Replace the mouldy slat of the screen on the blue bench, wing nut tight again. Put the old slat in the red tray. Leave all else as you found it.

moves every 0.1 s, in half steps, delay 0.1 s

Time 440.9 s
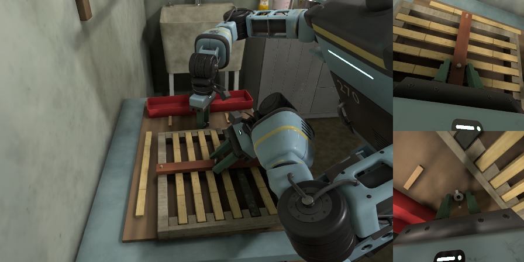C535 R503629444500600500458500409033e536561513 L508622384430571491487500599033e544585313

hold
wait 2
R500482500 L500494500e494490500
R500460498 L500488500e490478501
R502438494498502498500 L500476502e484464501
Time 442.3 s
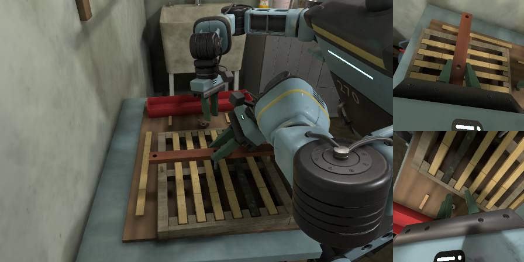C535 R510611426510598482437492423030e532557508 L507604372430571492488500599029e541557300

R525496430479528485500 L493480404498500500500
R525496430479528487500 L495484426
R523496432481528487500 L497490452
R521494432481528487500 L498496476
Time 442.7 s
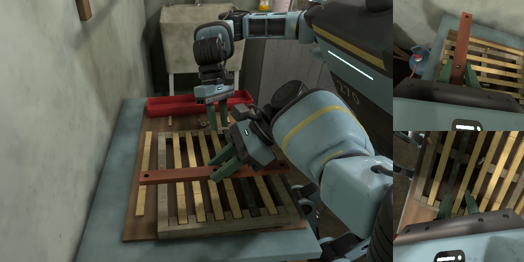C535 R516610410515592464421490440030e530561504 L506600352430571491488500599029e553553281

R523494430479528487500e493516480
R523496430479528485500e493516480 L500500500
R523494430479528485500
R523494432479528487500
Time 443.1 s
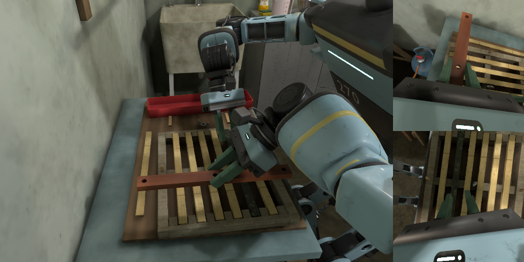C535 R521608395515584448409491460030e528565499 L506599349430571491488500599029e555553278

R521494432481526487500
R518500437483524487500
R514506447485522491500
R511516461489516493500
